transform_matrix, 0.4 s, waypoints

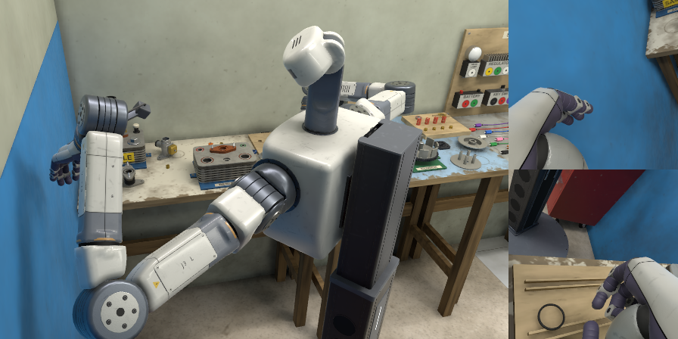R 329 -485 64, -1 -1 -100, -22 98 -1, 6, tips 17 32 106, 18 62 107, 7 44 75, -10 40 66, -21 39 60. L 366 389 339, 0 0 -100, -100 4 0, 96, tips 15 12 123, 21 -106 124, 4 -106 125, -13 -107 122, -28 -104 102. Base. Camera -361 863 879, 48 -71 -52, -82 -58 3
right matrix: -0.976 -0.215 -0.010 0.329 -0.215 0.976 -0.008 -0.485 0.011 -0.006 -1.000 0.064; gripper: 0.006; thumb: 0.017 0.032 0.106; index: 0.018 0.062 0.107; middle: 0.007 0.044 0.075; ring: -0.010 0.040 0.066; little: -0.021 0.039 0.060
left matrix: -0.042 -0.999 0.002 0.366 -0.999 0.042 -0.004 0.389 0.004 -0.002 -1.000 0.339; gripper: 0.096; thumb: 0.015 0.012 0.123; index: 0.021 -0.106 0.124; middle: 0.004 -0.106 0.125; ring: -0.013 -0.107 0.122; little: -0.028 -0.104 0.102
base: 0.000 0.000 0.000

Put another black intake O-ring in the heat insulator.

right matrix: -0.888 -0.461 0.001 0.311 -0.461 0.888 -0.004 -0.504 0.001 -0.004 -1.000 0.045; gripper: 0.005; thumb: 0.017 0.033 0.107; ring: -0.010 0.040 0.067
